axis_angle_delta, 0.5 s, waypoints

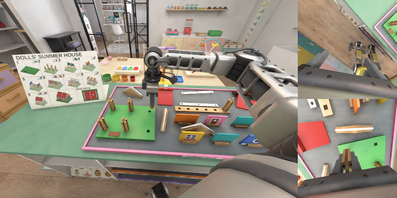R 437 -204 108, 0 0 -100, -88 48 0, 21. L 243 323 318, 0 0 -100, 0 -100 0, 110. Base. Head -25 42. Camera 116 -35 444, 67 -32 -67, -42 -91 0

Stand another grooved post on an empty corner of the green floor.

right position: 0.5 1.0 -1.6; rotation: 0.40 -0.91 0.09 0.3; gripper: 0.0
left position: 0.0 0.0 0.0
base: 0.0 0.0 0.0
